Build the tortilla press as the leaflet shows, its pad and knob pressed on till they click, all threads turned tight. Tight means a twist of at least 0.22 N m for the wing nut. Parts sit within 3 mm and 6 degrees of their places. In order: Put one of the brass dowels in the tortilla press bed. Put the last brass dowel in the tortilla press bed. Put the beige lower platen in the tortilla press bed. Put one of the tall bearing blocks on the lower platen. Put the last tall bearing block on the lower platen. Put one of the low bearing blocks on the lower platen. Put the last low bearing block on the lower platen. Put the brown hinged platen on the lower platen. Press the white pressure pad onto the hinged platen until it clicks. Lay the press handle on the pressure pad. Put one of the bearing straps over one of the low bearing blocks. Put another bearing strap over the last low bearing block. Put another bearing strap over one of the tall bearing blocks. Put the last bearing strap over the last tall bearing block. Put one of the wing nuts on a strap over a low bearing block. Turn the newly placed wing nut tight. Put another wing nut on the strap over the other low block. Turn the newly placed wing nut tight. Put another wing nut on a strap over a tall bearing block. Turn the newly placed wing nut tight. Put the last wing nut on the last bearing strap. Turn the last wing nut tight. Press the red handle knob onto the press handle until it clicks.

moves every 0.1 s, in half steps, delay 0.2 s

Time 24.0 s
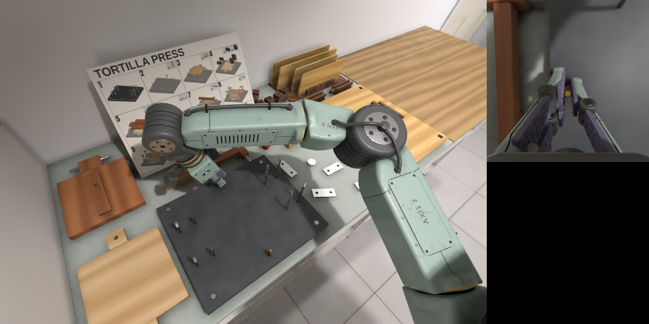C551 R488624342532592521554500416007e558570327

R500504500
hold
R502504501
R500506500
hold
R500508500
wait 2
R502510501
R502514501
R503516503
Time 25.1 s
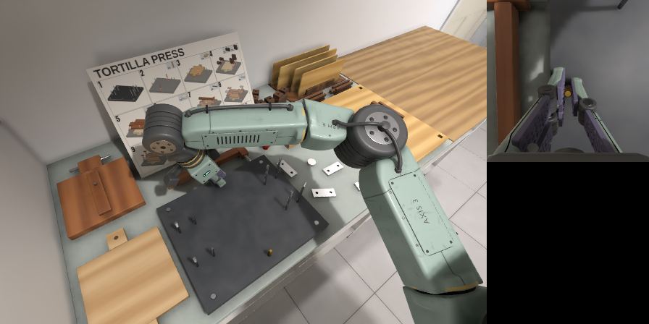C551 R488624342532592522555501416007e559570328

R503516503
hold
R502518501
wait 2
R502512501
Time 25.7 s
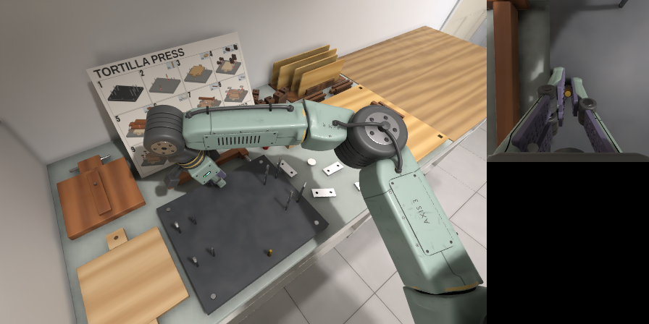C551 R488624342532592522555501416007e559570328

R502506501
R502502501
R502500501498500499513
hold
hold
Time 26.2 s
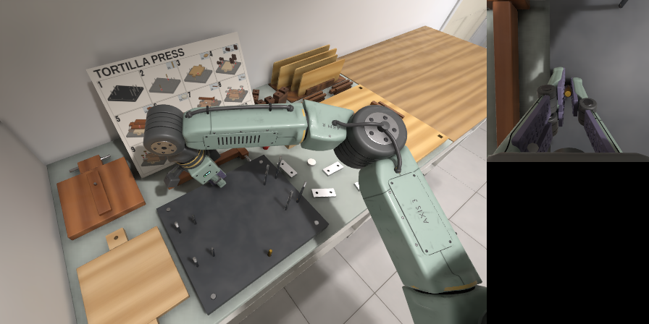C551 R488624342532592522555500416008e559570328

R500500500
hold
R500502500
R500500500
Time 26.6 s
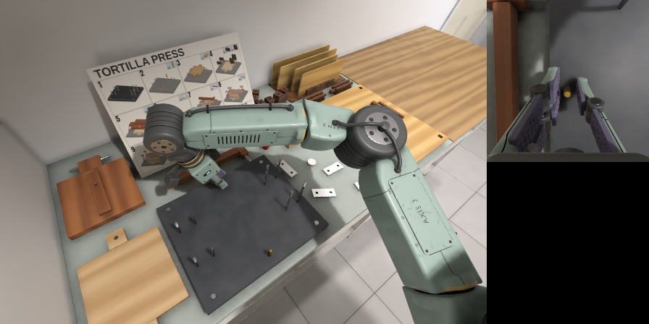C551 R488624342532592521555500416020e559570328

R502494501495500506500e514494501
R502484501490500515500e532492505
R503478503485500522500
R503476503483500525500
R503476503483500527500
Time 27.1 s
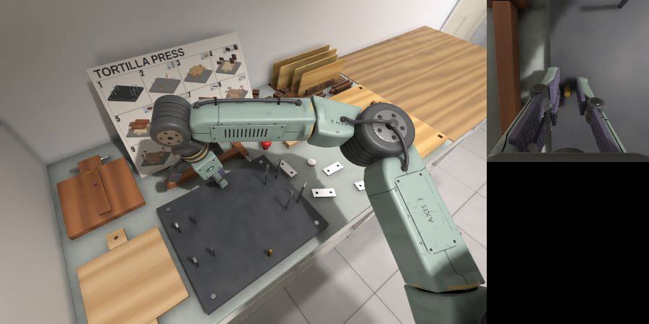C551 R489621342523596515555500417020e564569329

R503474503484500526500
R503476503485500522500
R502482501486500517500
R502492501492500509500
